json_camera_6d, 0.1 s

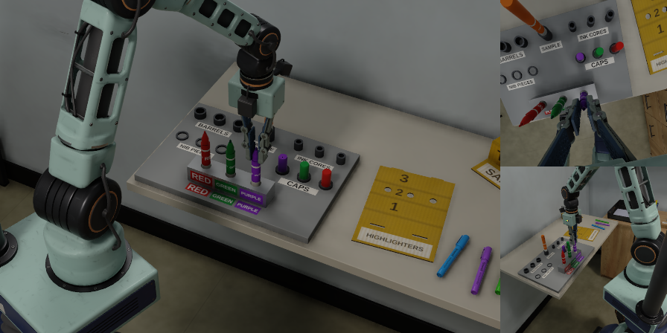R 13 -31 1702, 1 73 68, 90 30 -33, 14. Base. Camera 1270, 0 -74 -67
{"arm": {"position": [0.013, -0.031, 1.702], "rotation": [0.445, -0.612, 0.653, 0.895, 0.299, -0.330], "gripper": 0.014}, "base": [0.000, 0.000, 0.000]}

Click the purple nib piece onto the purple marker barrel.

{"arm": {"position": [0.013, -0.036, 1.696], "rotation": [0.446, -0.610, 0.655, 0.895, 0.300, -0.330], "gripper": 0.006}, "base": [0.000, 0.000, 0.000]}
